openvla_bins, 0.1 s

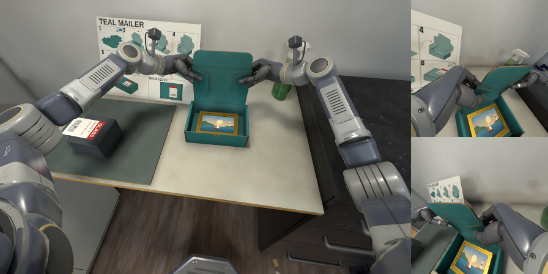R 122 -195 656, -85 35 39, -2 -77 64, 3, tips 15 35 123, 21 52 125, 4 52 125, -13 52 120, -27 50 109. L -16 -208 666, 82 50 27, -25 74 -62, 3, tips 14 -34 123, 19 -52 125, 4 -52 124, -12 -52 120, -27 -49 109. Base. Head 8 52. Camera 1473, 0 -61 -79

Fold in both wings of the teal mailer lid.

128 128 128 128 128 128 0 128 128 128 128 128 128 128 128 128 128 128 128 128 128 128 128 128 128 128 128 128 18 127 129 128 127 127 128 128 127 128 128 126 128 127 126 128 128 128 128 128 128
